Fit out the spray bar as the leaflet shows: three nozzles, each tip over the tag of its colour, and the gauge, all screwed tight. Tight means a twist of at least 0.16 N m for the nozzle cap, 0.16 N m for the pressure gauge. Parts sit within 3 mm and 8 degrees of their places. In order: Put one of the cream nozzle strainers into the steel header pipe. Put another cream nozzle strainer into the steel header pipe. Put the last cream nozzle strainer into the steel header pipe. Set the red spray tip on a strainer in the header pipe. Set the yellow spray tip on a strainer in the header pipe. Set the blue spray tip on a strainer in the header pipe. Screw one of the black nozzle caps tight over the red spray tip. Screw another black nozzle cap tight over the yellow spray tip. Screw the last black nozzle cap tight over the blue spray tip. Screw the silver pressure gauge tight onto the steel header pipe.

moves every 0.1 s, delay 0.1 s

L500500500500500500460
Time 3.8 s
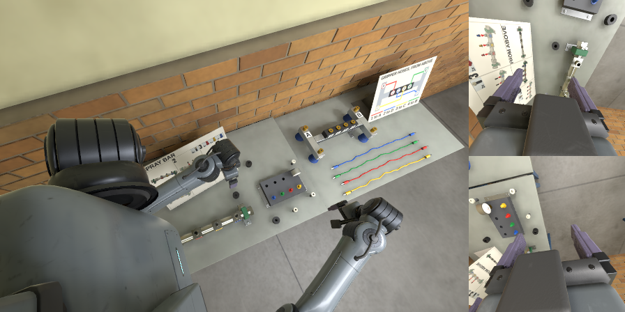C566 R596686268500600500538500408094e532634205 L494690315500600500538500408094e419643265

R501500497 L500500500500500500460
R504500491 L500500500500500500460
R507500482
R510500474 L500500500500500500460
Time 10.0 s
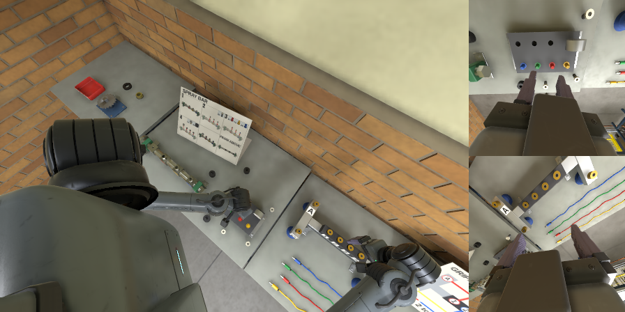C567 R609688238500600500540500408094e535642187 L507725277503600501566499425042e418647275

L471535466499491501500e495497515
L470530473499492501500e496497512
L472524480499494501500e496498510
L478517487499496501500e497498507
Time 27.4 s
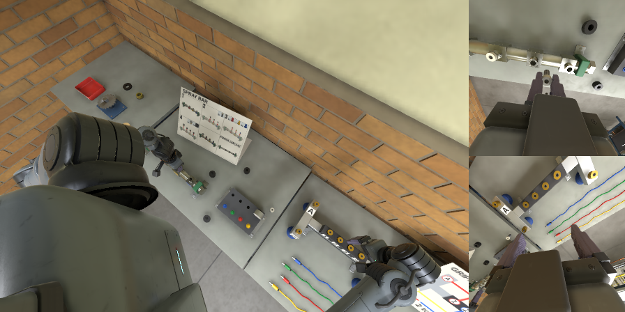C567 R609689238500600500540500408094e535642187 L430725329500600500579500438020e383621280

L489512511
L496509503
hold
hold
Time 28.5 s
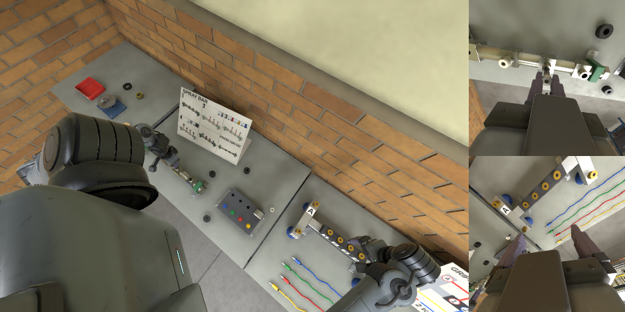C567 R609689238500600500540500408094e535642187 L425729334500600500579500438020e383621284

L500505500
L500505500
L500506500
L500506500
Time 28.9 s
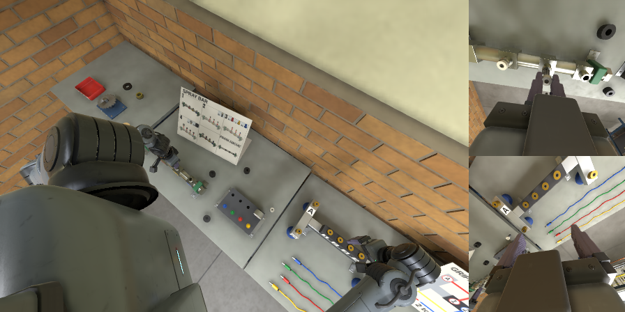C567 R609689238500600500540500408094e535642187 L425732334500600500579500438020e384621284

L500505500
L500505500
L500505500
L500505500
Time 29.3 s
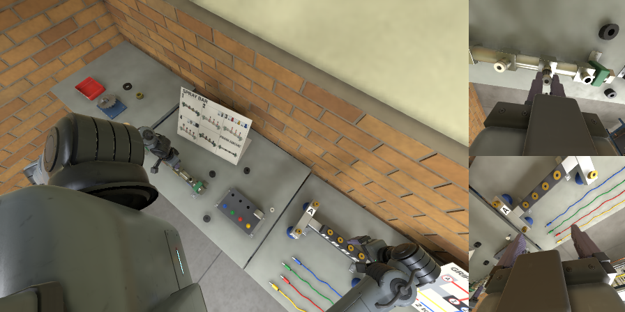C567 R609689238500600500540500408094e535642187 L425734334500600500579500438020e385623284

L500506500
L500506500
L500505500
L500505500
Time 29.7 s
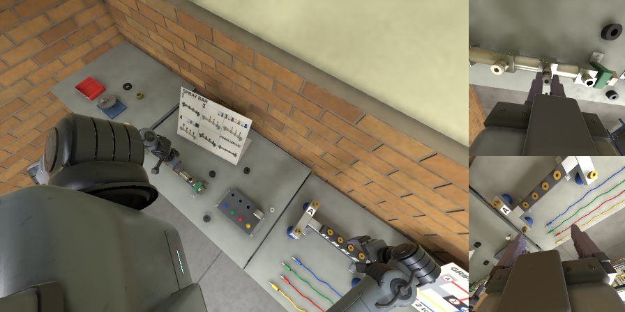C567 R609689238500600500540500408094e535642187 L425737334500600500579500438020e386624285

L500506500
L500505500
L500504500
hold
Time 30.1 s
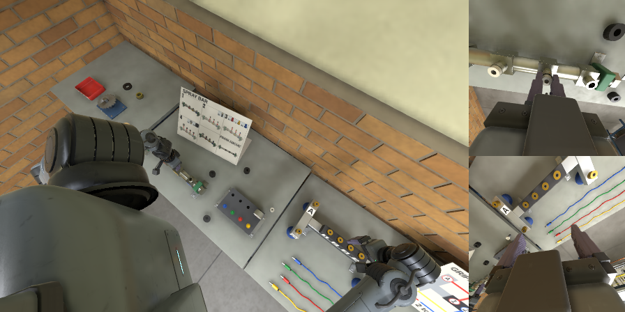C567 R609689238500600500540500408094e535642187 L425739334500600500579500438020e387625285

L501501500
hold
hold
L500500500500500500514
L500500500500500500512
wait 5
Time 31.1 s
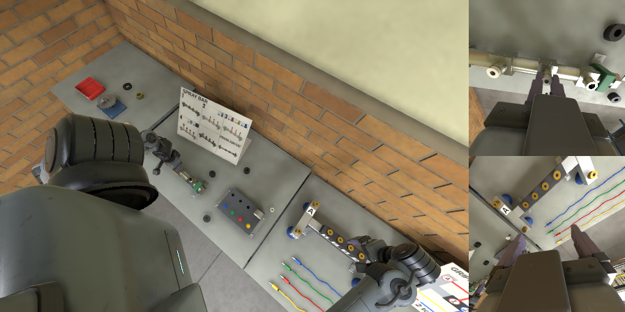C567 R609689238500600500540500408094e535642187 L425739334500600500579500438021e387625285

hold
hold
L501494499
L502487499500500500510
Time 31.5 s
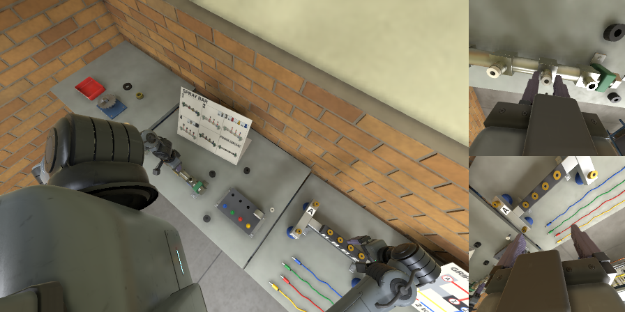C567 R609689238500600500540500408094e535642187 L425739334500600500579500438032e387625285

L516487494
L534492486
L548498479
L553502477
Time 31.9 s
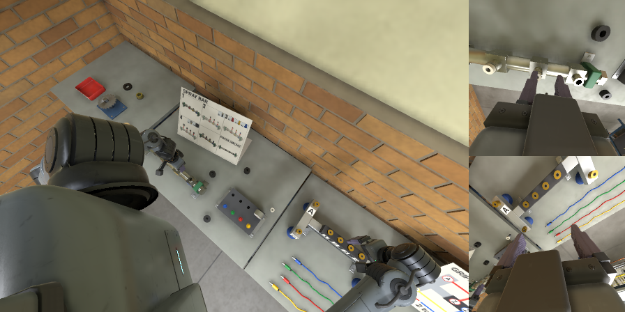C567 R609689238500600500540500408094e535642187 L433734331500600500579500438042e387625284

L555504477
L555505477
L555505477
L555506477
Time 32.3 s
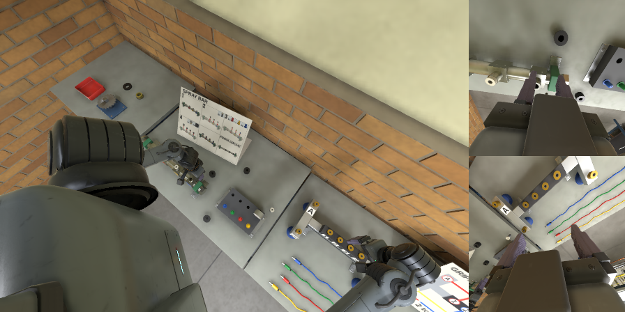C567 R609689238500600500540500408094e535642187 L460736320500600500579500438042e400637281

L555506477
L555506477
L555506476
L555506476
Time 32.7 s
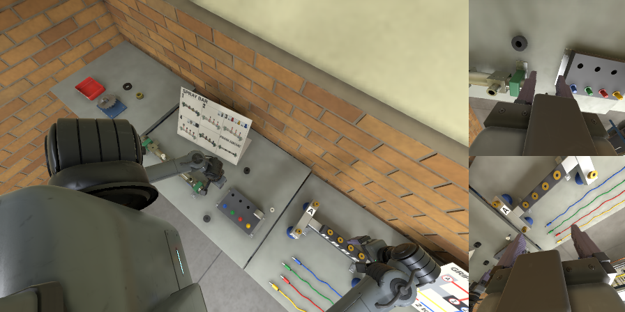C567 R609689238500600500540500408094e535642187 L485739310500600500579500438042e414646282

L555506477
L555505477
L555505477
L554506477
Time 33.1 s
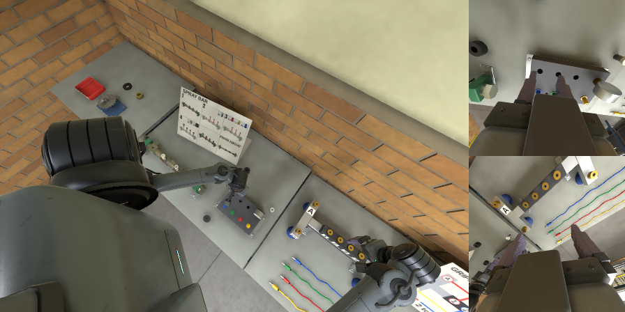C567 R609689238500600500540500408094e535642187 L507741301500600500579500438042e428650284

L554506477
L555507477
L552508478
L547509480
